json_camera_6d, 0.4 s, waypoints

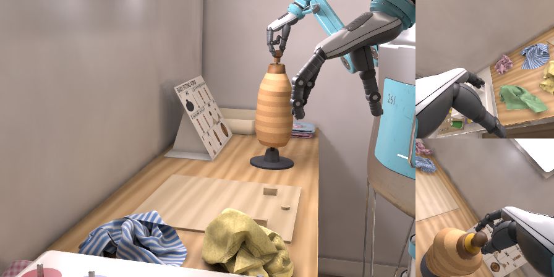R 242 -298 1702, -2 97 24, -100 0 -8, 6, tips -3 33 125, 33 63 125, 6 44 68. L 186 -43 703, -2 97 24, 99 -1 13, 96, tips 15 12 123, 21 -106 124, 4 -106 125. Base. Camera 1289, 2 -97 -24
{"right": {"position": [0.242, -0.298, 1.702], "rotation": [0.073, 0.238, -0.968, -0.997, 0.000, -0.075], "gripper": 0.006, "thumb": [-0.003, 0.033, 0.125], "index": [0.033, 0.063, 0.125], "middle": [0.006, 0.044, 0.068]}, "left": {"position": [0.186, -0.043, 0.703], "rotation": [-0.129, -0.237, 0.963, 0.991, -0.010, 0.130], "gripper": 0.096, "thumb": [0.015, 0.012, 0.123], "index": [0.021, -0.106, 0.124], "middle": [0.004, -0.106, 0.125]}, "base": [0.000, 0.000, 0.000]}

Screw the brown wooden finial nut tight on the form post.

{"right": {"position": [0.242, -0.298, 1.702], "rotation": [0.073, 0.238, -0.968, -0.997, 0.000, -0.075], "gripper": 0.000, "thumb": [0.010, 0.040, 0.123], "index": [0.025, 0.055, 0.122], "middle": [0.006, 0.044, 0.069]}, "left": {"position": [0.186, -0.043, 0.703], "rotation": [-0.129, -0.237, 0.963, 0.991, -0.010, 0.130], "gripper": 0.096, "thumb": [0.015, 0.012, 0.123], "index": [0.021, -0.106, 0.124], "middle": [0.004, -0.106, 0.125]}, "base": [0.000, 0.000, 0.000]}
